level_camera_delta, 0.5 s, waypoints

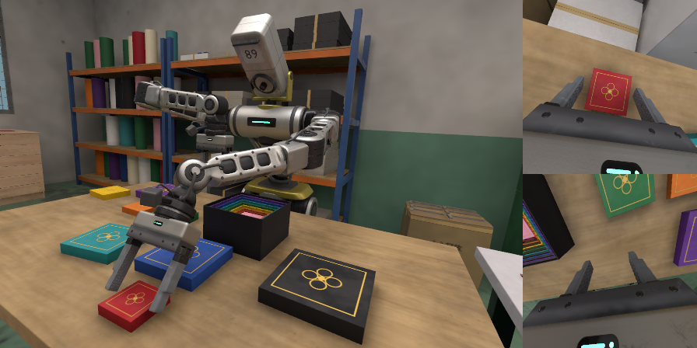R -141 159 804, 0 100 0, -88 0 48, 65. L -182 268 361, -27 79 -56, -90 0 44, 89. Base. Camera 1097, 1 19 98, 100 -5 0

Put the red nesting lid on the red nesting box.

R500500500 L500500499501500499479 B500500500
